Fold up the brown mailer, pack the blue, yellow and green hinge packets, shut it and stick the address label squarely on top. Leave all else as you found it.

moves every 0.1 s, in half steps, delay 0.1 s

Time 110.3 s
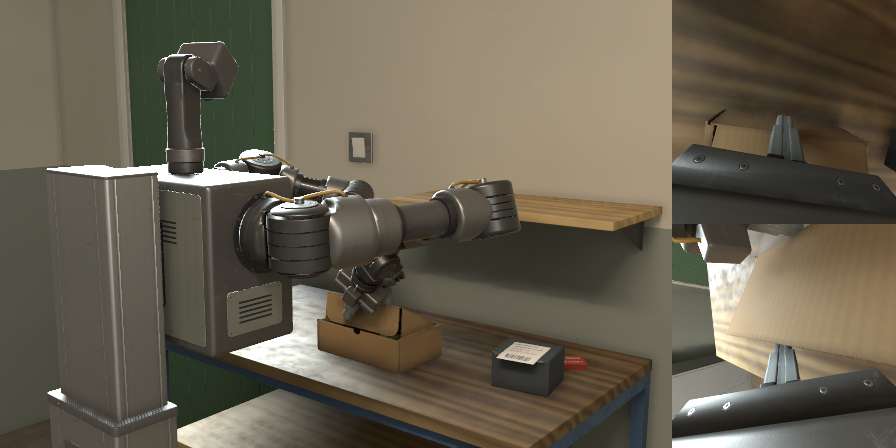C509 R503618679472574561573558464000e567546597 L531624710529596507574483434000e452539705

R497506494 L500496500
R495492473 L498476496499500499500
R500484448 L494452489496502493500
R520478430 L478446459488510478500
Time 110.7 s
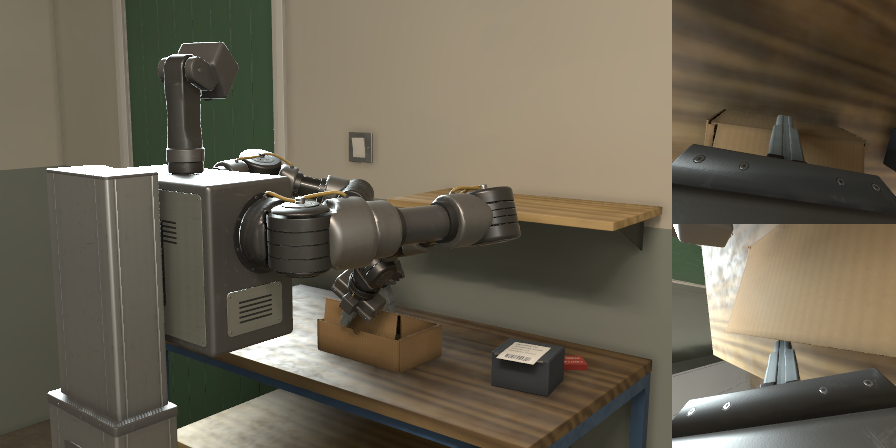C509 R502618675472574561573558463000e568545594 L531621710529595506573482434000e450536706

R544480426e539482421 L459452430481518462500e380498582
R562484429e540482403 L446456415474520452500e357522585
R572488433501502501510e539492393 L444458413472520451500
R579496435503510506506 L452478423477518461500
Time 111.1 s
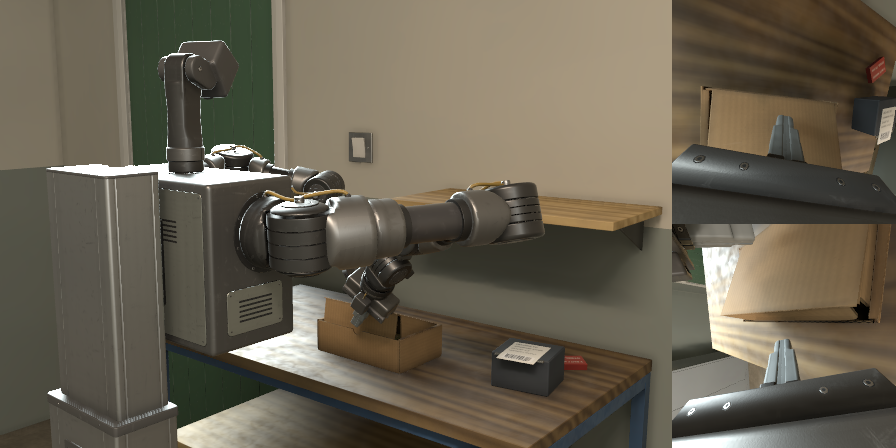C509 R512615660472574561573558463000e577542574 L522611696554584489557455431000e424539722

R584502439509520511509 L462500439484512473500
R585510446513534518500 L477522461491506486500
R587516453517544522512 L487534479
R587518456520550522500e496556371 L491540489
